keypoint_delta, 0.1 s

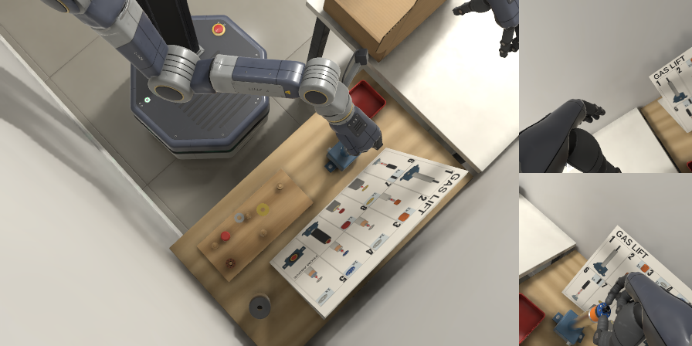R 212 1136 281, 2 100 5, 78 1 -62, 10, tips 18 29 107, 18 64 108, 6 44 63, -10 43 56, -22 42 51. L 420 946 439, 0 100 0, -73 0 68, 96, tips 15 12 123, 21 -106 124, 4 -106 125, -13 -107 122, -28 -104 102. Camera 1351, 0 98 17, 100 0 0

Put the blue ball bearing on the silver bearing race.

R500505501507499493492499505t500504498i501494497m500500500r500500500l501499501 L499500500501500500501499500
